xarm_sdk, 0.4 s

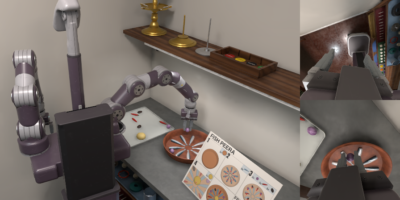R 103 -681 71, 0 2 -100, -49 -87 -1, 26. L 293 128 137, -1 0 -100, -26 -97 0, 94. Base. Camera -1173 246 1118, 78 -40 -48, -45 -89 3
right.set_servo_cartesian([103.1, -681.2, 70.6, -179.2, 0.3, -29.4])
right.set_gripper_position(233)
left.set_servo_cartesian([292.5, 127.8, 136.7, 179.8, 0.3, -15.2])
left.set_gripper_position(850)
base.move(0.0, 0.0, 0.0)

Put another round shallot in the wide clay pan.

right.set_servo_cartesian([102.3, -683.6, 68.9, -179.5, 0.2, -29.2])
right.set_gripper_position(216)
left.set_servo_cartesian([292.7, 128.1, 136.6, 179.9, 0.3, -15.2])
base.move(0.0, -0.1, 0.0)
